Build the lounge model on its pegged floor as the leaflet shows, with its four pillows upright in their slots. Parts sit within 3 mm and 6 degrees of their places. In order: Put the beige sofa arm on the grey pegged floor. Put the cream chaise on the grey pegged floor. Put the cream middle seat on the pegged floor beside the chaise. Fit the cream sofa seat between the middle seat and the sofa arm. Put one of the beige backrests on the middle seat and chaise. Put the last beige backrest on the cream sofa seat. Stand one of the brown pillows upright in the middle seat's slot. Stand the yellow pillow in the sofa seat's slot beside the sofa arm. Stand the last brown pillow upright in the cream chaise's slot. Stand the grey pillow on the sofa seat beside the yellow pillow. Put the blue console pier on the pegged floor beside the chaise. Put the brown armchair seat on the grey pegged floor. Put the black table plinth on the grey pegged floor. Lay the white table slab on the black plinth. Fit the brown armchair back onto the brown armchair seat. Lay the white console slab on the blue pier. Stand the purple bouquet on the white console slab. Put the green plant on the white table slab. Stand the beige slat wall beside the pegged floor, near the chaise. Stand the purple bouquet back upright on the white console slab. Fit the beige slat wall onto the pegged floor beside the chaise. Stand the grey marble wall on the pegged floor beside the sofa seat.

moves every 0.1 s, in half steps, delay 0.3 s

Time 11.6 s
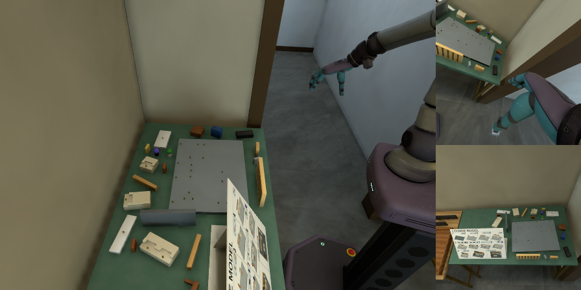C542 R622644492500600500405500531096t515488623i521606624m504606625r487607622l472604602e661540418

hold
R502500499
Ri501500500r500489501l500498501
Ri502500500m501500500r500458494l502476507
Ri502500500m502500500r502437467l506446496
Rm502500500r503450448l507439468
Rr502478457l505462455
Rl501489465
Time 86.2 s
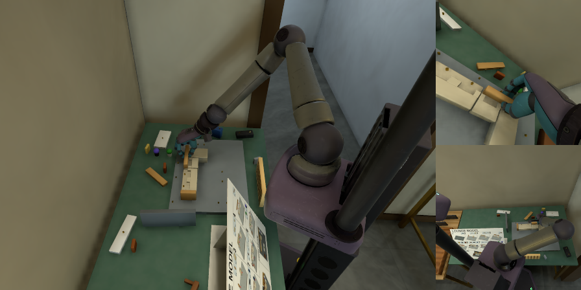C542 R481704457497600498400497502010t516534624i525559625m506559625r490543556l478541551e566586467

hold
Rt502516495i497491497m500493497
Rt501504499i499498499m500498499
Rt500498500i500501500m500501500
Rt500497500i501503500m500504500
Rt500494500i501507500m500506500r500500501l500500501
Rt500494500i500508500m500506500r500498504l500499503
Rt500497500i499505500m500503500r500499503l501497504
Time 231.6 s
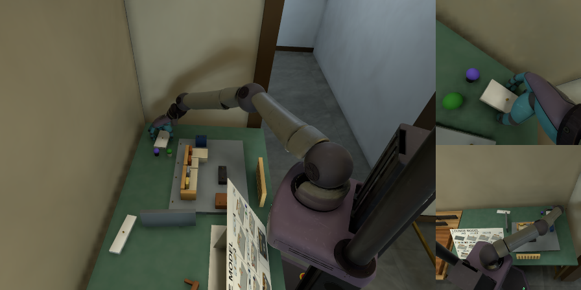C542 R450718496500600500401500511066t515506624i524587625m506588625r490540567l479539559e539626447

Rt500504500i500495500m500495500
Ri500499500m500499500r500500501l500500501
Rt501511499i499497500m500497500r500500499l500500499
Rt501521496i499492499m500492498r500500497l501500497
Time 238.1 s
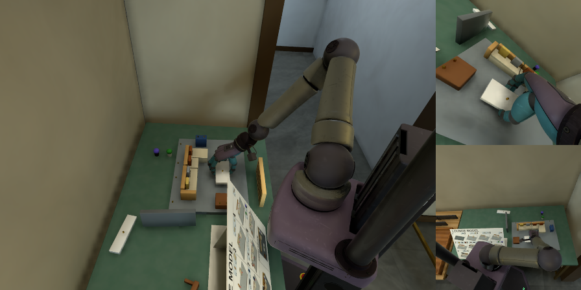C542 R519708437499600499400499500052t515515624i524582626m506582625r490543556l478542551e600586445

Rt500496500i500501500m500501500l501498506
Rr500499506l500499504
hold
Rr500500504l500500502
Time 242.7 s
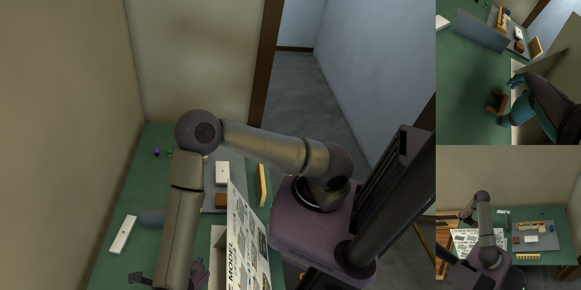C542 R492706327500600501538499593078t515501624i523593626m506593625r490540566l479539559e499592360

hold
R506498501
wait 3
R502518503
R501536504498500501500t500504500i500496500m500496500
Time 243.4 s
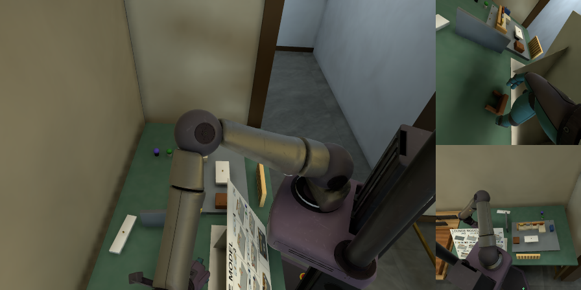C542 R492706327500600501538499593078t515501624i523593626m506593625r490540566l479539559e499592360

R502550503
R502550503t500501500i501500500m500499500
R503540500t500506500i500498500m500497500r500500499
R503530500t501500500i500501500m500499500r499500500
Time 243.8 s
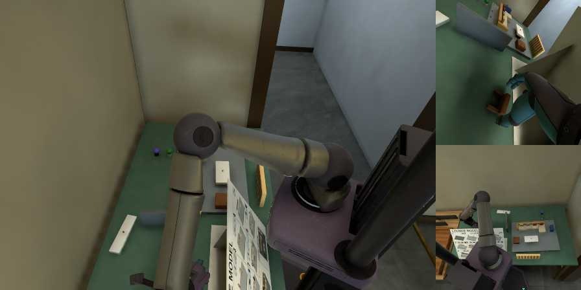C542 R492710328500600500538500593074t515502624i523591626m506591625r490540566l479539559e498594360

R501516502t500506500i500497500m500496500r500500499l500500499
Rt500499500i500499500m500501500r500500501l500500501
Rm500501500
R503500500t500504500i500496500m500494500l500500501
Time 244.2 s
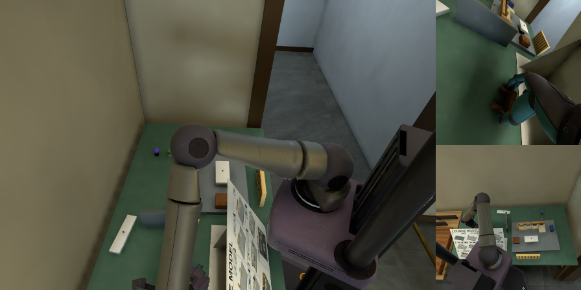C542 R492717328500600500538500593069t515506624i524590626m506588625r490540566l479539559e496599358

Rt500510500i500489500m500489500
Rt500501500i500499500m500497500
R503498500t500506500i500498500m500498500r500500499l500500499
Rt501516498i499495499m500494498r500500497l501500497
Rt502525496i499488499m500488497
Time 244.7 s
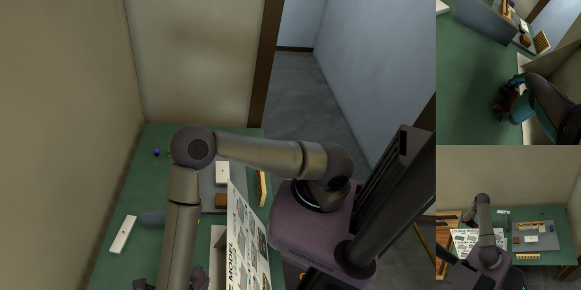C542 R492717328500600500538500593058t515510625i524584626m506582625r490540567l478539560e496600358

Rt501523496m500488497r500500497l501501497
Rt501524495i499487498m500486497r500500497l501500497
Rr500500497l501500498
Rr500500497l500500498
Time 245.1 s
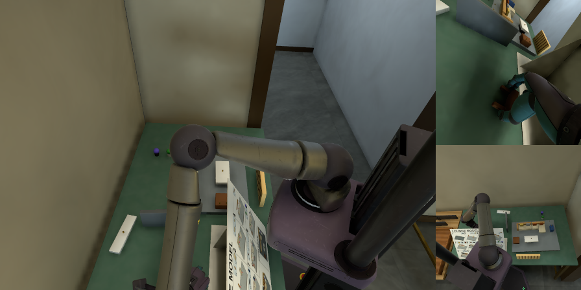C542 R492717328500600500538500593053t516514624i523582625m506582625r490540564l479539558e496600358

Rt501525495i499488499r500500497l500500498
hold
R503496500t501524495r500501497l500501498
R503478500
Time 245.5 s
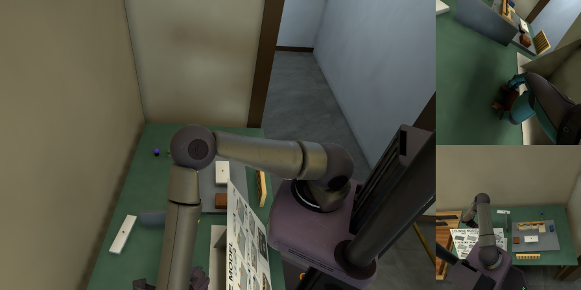C542 R492717328500600500538500593053t515514624i523581625m507581625r490540561l479539555e496600358

R502456503
R499432516500510500500t501523496i500489499m499487498r499501499l500501499
R493418532500520500500
R487418561500530500500t501522496r500501499l500501499
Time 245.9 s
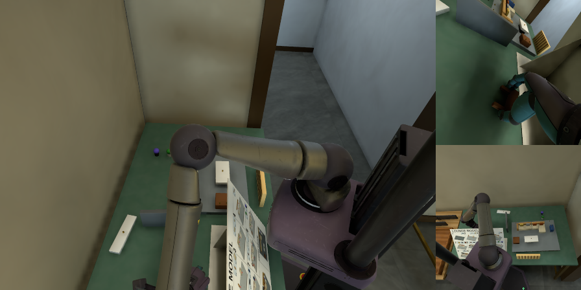C542 R492716328500600500538500593053t515514624i523581625m507581625r490540557l479540552e496599358

R480426588500536500500m500488497r500502499
R474442607500538500500t501521497i499490499
R471456617500540500500
R473470623500540500500
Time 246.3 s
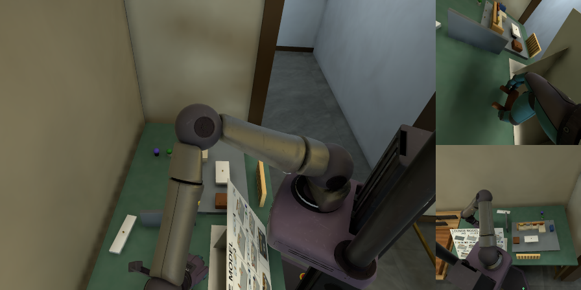C542 R490703333499600500547500588053t515514624i524581625m506581625r490541557l478541551e499589366

R474478625500540500500
R481482627500540500500
R489484629502540499500
R506484629502540499500
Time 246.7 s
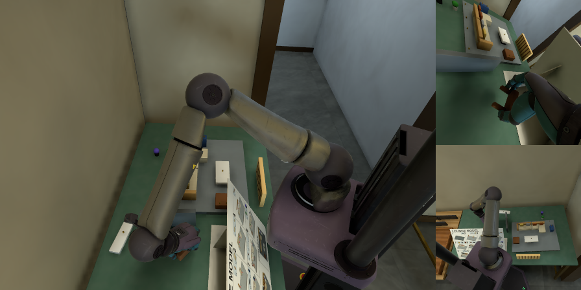C542 R485695353499600500567501575053t515513624i524581625m506581625r490543556l478542551e504582382

R524484626502540499500
R553484615500538500500t502523496
R576484598500538500500
R599486577500540500500
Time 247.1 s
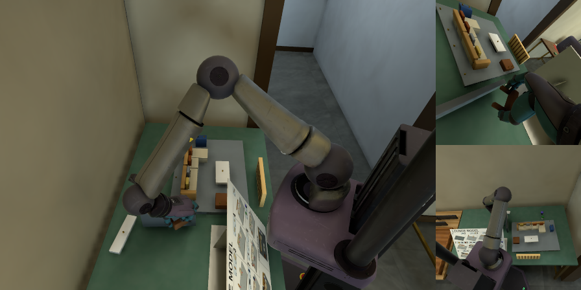C542 R482692375500600500583500556053t515513624i524581625m506581625r490543556l478542551e510579397

R615492560500540500500
R621506549500540500500
R616524542500538500500
R594544531500536500500
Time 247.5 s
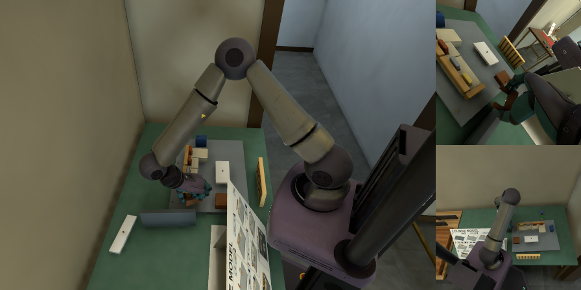C542 R494690394500600500594500534053t515513624i524581625m506581625r490543556l478542551e521573408

R566558524500532500500
R538558512499522498500
R519548506499514498500
R508528501
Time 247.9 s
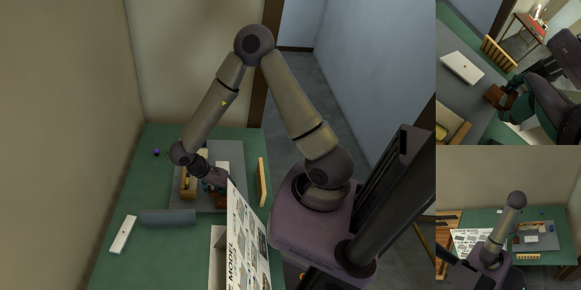C542 R514693402499600500599501511053t515513624i524581625m506581625r490543556l478542551e530569416

hold
hold
hold
hold
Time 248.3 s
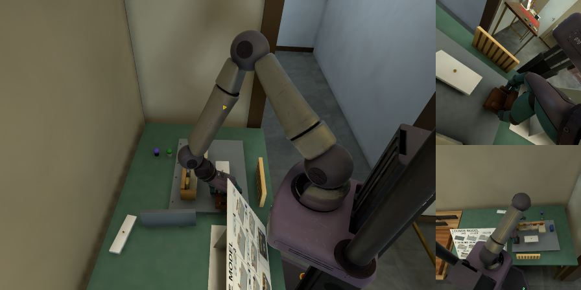C542 R518702403500600500600500500053t515513624i524581625m506581625r490543556l478542551e529574420

R501502502497502500500
R501504502492504499500
R501508502
R502510499
R502512499
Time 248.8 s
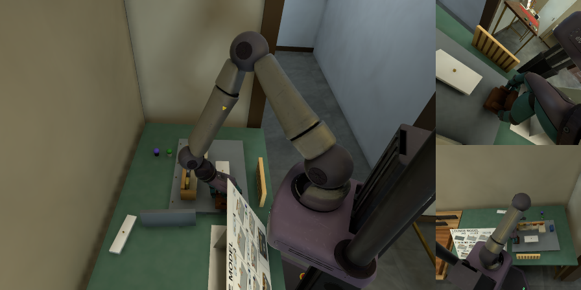C542 R518703403500600499600500500053t515513624i524581625m506581625r490543556l478542551e529575421

R502512499
R503512500
R503512500
hold
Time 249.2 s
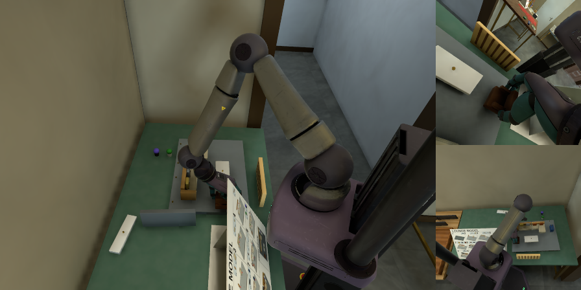C542 R518704403501600496600499498053t515513624i524581625m506581625r490543556l478542551e529577422

R503498500
hold
hold
R502500499
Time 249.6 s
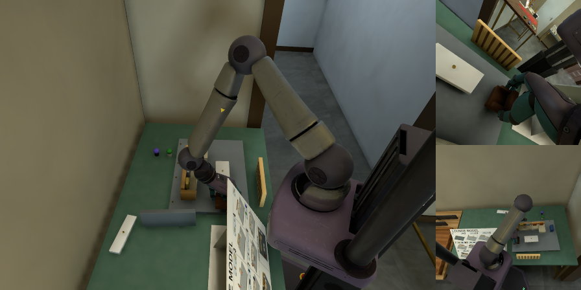C542 R519706403501600496600499498053t515513624i524581625m506581625r490543556l478542551e528578423

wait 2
Rt501520497i499492499m499491498
Rt500508500i500497500m500496500
Rt500499500i500501500m500501500
Rt500497500i500503500m500503500
Rt500496500i500505500m500504500
Rt500493500i500507500m500507500r500499504l500499503
Rt500495500i500504500m500504500
Ri500501500r500497504l501498506
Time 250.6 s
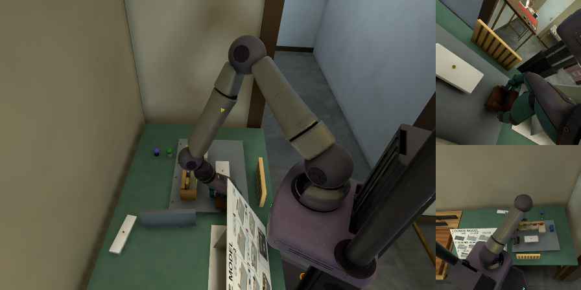C542 R518706403501600496600499498058t515510624i524583625m506583625r490543556l478542551e528578423

Rr500499505
Rt500501500r500499505l500500503
Rr500500504l500500502
Rl500500502
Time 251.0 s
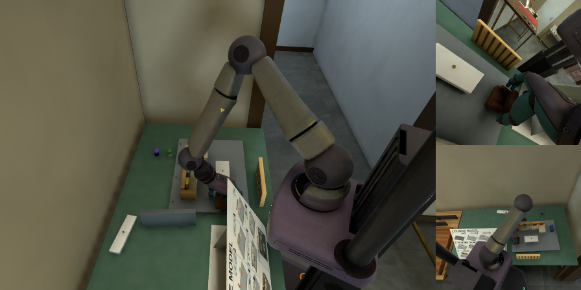C542 R518706403501600496600499498068t515505624i524588625m506588625r490540561l478540556e528578423

hold
Rr500500501
R503498500
R503482500
R502462499500498500500
R499450498500490500500
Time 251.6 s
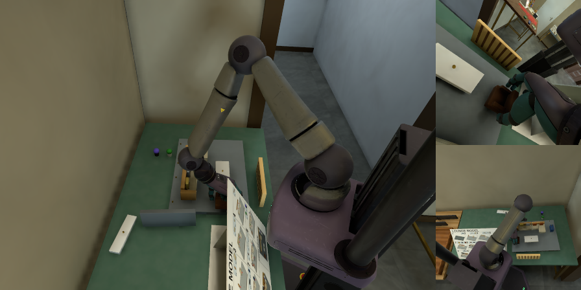C542 R518706403501600496600499498067t515506624i524588625m506588625r490540566l478539559e528578423

R494446499500478500500t500503500i500496500m500496500
R487448502500468500500t500505500i500495500m500495500
R477450502500460500500i500495500
R467458502500456500500t500505500m500498500
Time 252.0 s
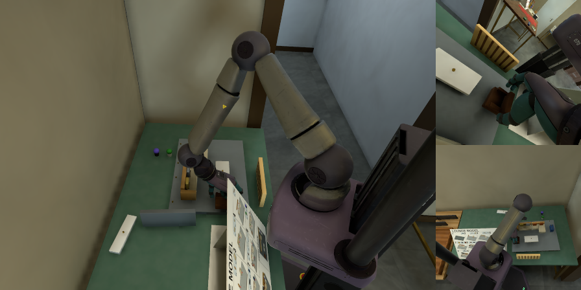C542 R518701403501600496600499500067t515506624i524588625m506588625r490540566l478540559e530574422

R457464501500454500500t500501500m500499500
R450472502500454500500t500505500i500497500m500497500r500500499
R447478501501454502500t500499500i500500501m500499500r500500501
R445486502501454502500i500501500r500500501
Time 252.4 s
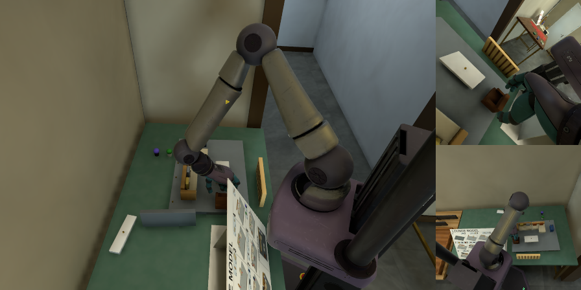C542 R515692403502600496597499522057t515511624i524582625m506583625r490540566l478540559e532568417

R444492501501454502500m500501500r500500501
R445496502503454500500
R442500502501454502500r500500499
R444502501501454502500
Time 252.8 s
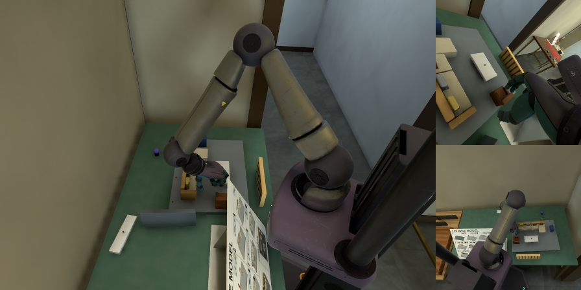C542 R505688404502600497587500549055t515512625i524582626m506582625r490540566l478540559e529567413

R444502501501454502500
R444502498501454502500
R444504498501454502500
R443504496501454502500
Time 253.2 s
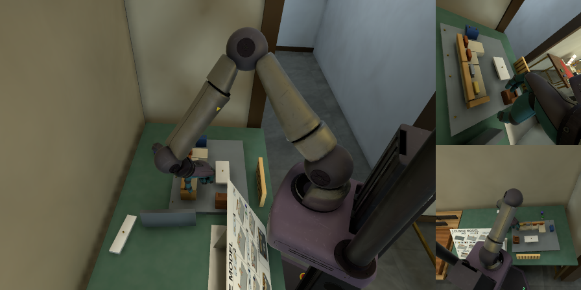C542 R494688404503600498570499572056t515511624i524583625m506582625r490540566l478540559e525569410

R444504494501454502500
R444502491500454500500
R446502487498454501500
R447504484500454503500
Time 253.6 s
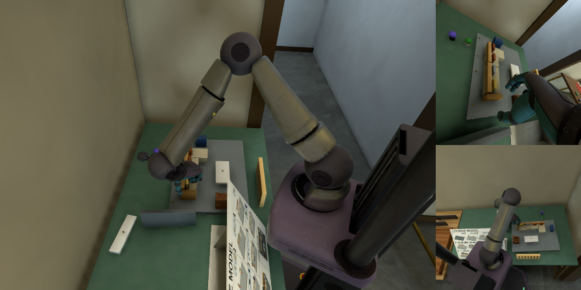C542 R484689404503600499547499588056t515511624i524583625m506582625r490540566l478540559e522571408

R447504481500454503500
R447504481501454502500
R448502478501454502500
R449502477500454503500
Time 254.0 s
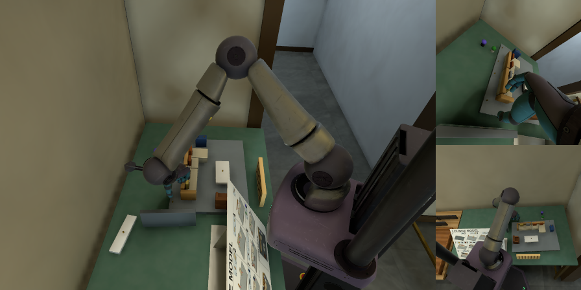C542 R474689402503600500520500598056t515511624i524583625m506582625r490540566l478540559e519572406

R451502473498454501500
R453504472498454501500
R453504469500454503500
R454504467500454503500
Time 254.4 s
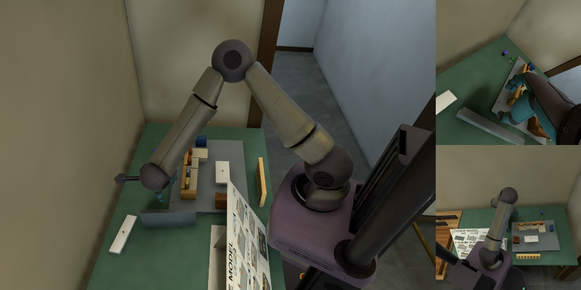C542 R464690398502600501491499600056t515511624i524583625m506582625r490540566l478540559e517573404

R456502465500454503500
R457504464500454500500
R457504464500454500500
R459506463498456501500
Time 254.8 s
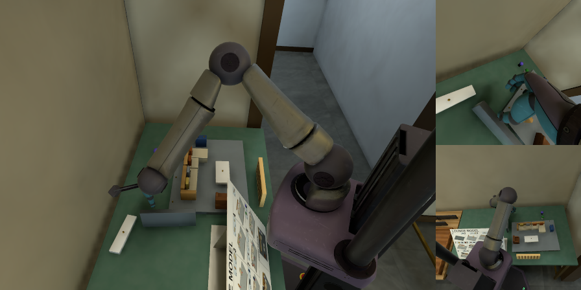C542 R455691392502600501463500593056t515511624i524583625m506582625r490540566l478540559e515575403

R460508465498454501500
R460512465500454503500
R460516465500454503500
R461522466498454501500
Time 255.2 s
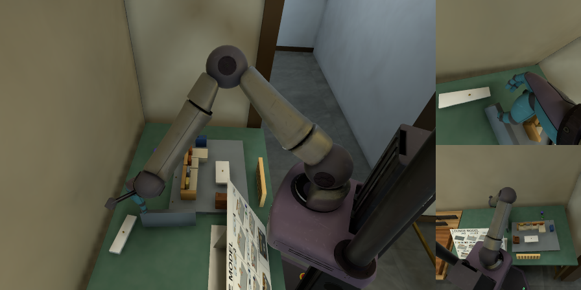C542 R447692386502600501439500579056t515511624i524583625m506582625r490540566l478540559e514576402

R465528468498454501500
R469534473498454501500
R474542477498456501500
R481542484498458501500
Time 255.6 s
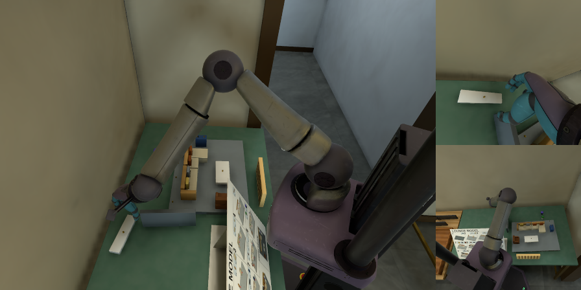C542 R439695379501600501419500559056t515511624i524583625m506582625r490540566l478540559e512580402

R490542490498464501500
R497534495498472501500e494532522
R502528499498482501500
R503516500
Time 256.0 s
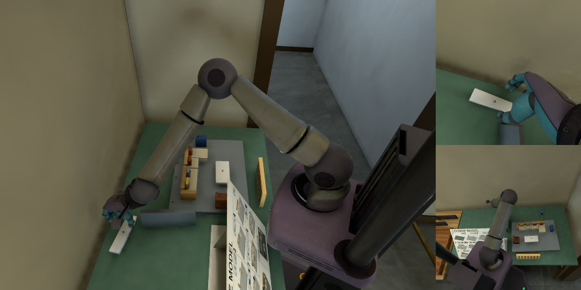C542 R434703375501600501406501534056t515511624i524583625m506582625r490540566l478540559e509585403

R501506502500496503500
hold
hold
R503498500500500500500
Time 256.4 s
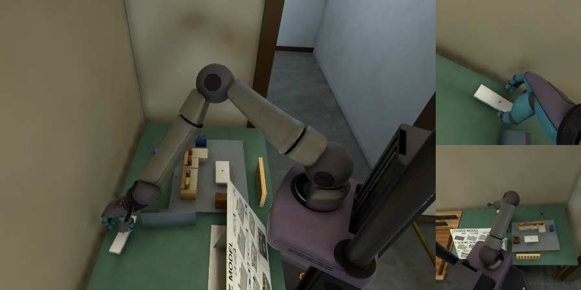C542 R433708374501600500402501521056t515511624i524583625m506582625r490540566l478540559e508590406

hold
hold
R503514500
R503528500t500505500i500495500m500496500
R503538500t500506500i500497500m500497500
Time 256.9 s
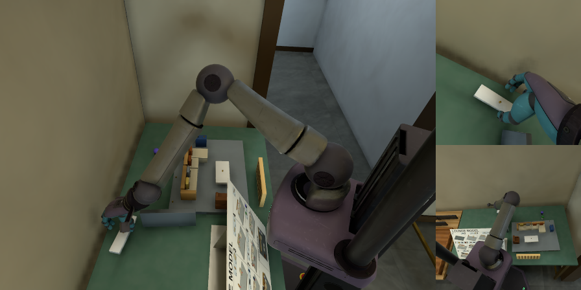C542 R433708374500600500402500520056t515511624i524583625m506582625r490540566l478540559e508590407

R503536500500502500500t500504500i500496500m500497500
R504530502t500508499i500496500m500496499
R504522502t499500500i500499500m500499500
R504512502
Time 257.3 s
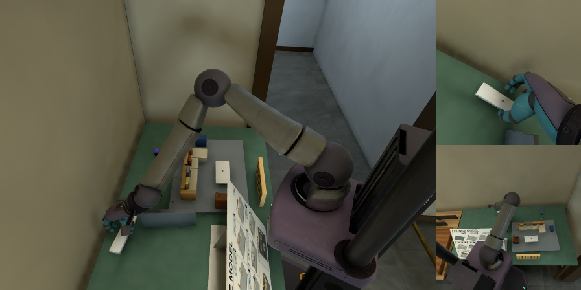C542 R433713374500600500402500521049t515515625i524579625m506579625r490540566l478540559e506594407

R503504500
hold
Rt500506500i500494500m500494500
Rt500502500i500499500m500499500
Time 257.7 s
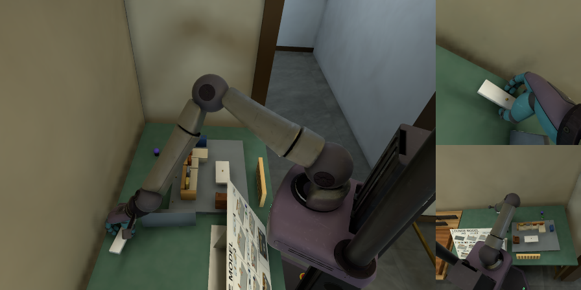C542 R433717374500600500402500521046t515517624i524578625m506578625r490540566l478540559e505598407

Rt501510498i500495499m500496499r500500499l501500499
Rt500504500i500495500m500495500r500500501l501500500
Rt500503500i500496500m500496500
Rt500497501i500502501m500499501r500500501
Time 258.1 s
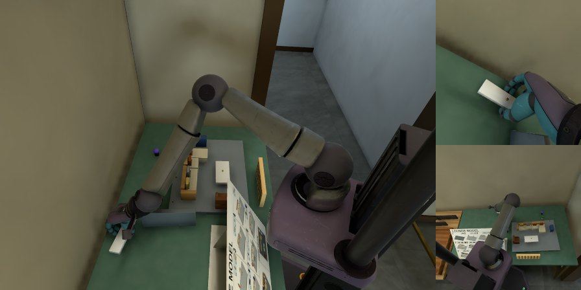C542 R433717374500600500402500521041t515520625i524575625m506575625r490540566l478540559e505598407

Rt501508498i500498499m500498499r500500499
Rt502518495i499493498m500494497r500500497l500500497
Rt502523493i499489497m500490496
Rm500489497r500500497
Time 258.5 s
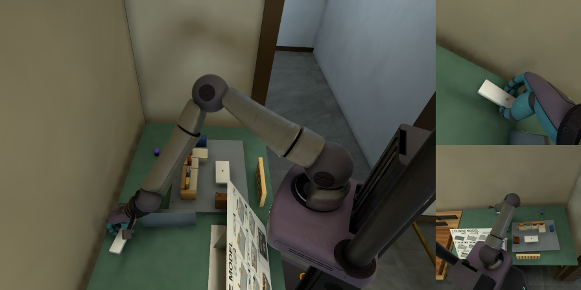C542 R433717374500600500402500521036t515522624i524573626m506572626r490540566l479540559e505598407

Ri499488498m499488497r500500497l500500498
Rr500500497l501501498
Rr500500497l501501498
Rt501521494r500500497l500501498
R501496502
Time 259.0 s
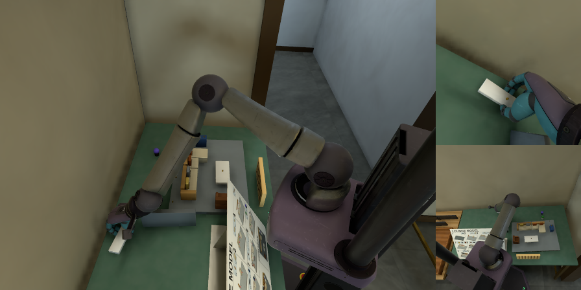C542 R433717374500600500402500521031t516526623i524571625m506571625r490540562l479540556e505598407

R501480502r500501497l500500498
R502458503
R507432513498508501500l500501498e523448501
R511418529498518501500e532436504
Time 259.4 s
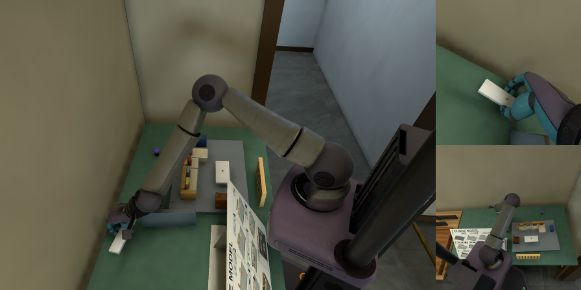C542 R433717374500600500402500521031t515525624i524571625m506571625r490540559l479541553e505598407

R518418559500526500500r499501499e541434512
R522426582500530500500
R527440603500534500500
R532454613499534498500r500502499
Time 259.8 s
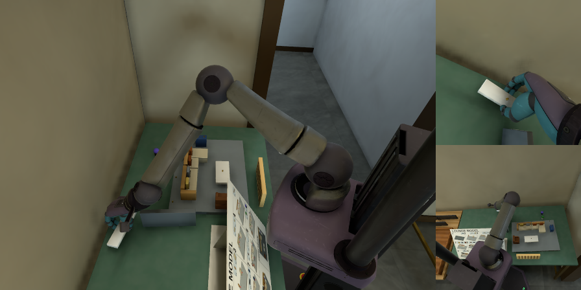C542 R433708376500600500403500526031t515525624i524571625m506571625r491541557l478542551e508590407

R534466619499534498500
R533476622500534500500
R536480622500536500500e539484534
R539482622500536500500e539488534
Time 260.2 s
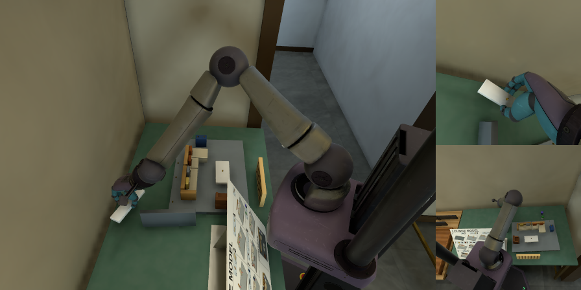C542 R437696393500600500410500544031t515525624i524571625m506571625r490542556l478542551e517579411

R545484621500536500500e538488532
R548484618502534499500e537486528
R556484615502534499500
R559484613502534499500
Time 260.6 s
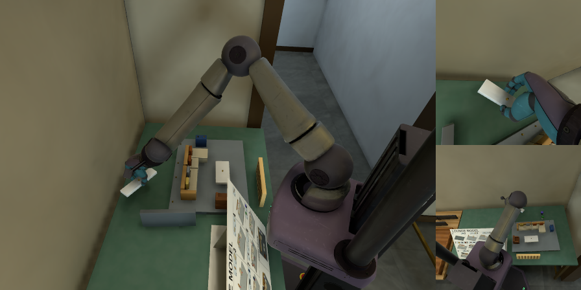C542 R443693414500600499422500563031t515525624i524571625m506571625r490543556l478542551e524575416

R565484608500536500500
R569484606501536502500
R575484601501534502500
R580484598500534500500
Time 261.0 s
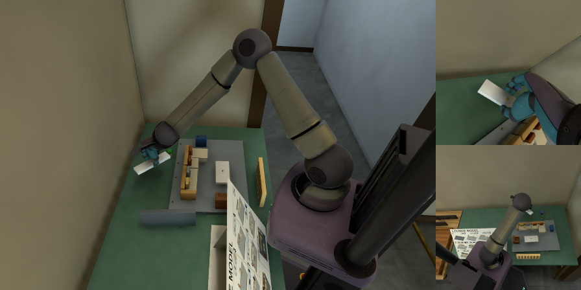C542 R452690435500600500437500578031t515525624i524571625m506571625r490543556l478542551e531573421

R586484596500534500500
R588486592500534500500e546490519
R590490591502536499500
R591496590502536499500
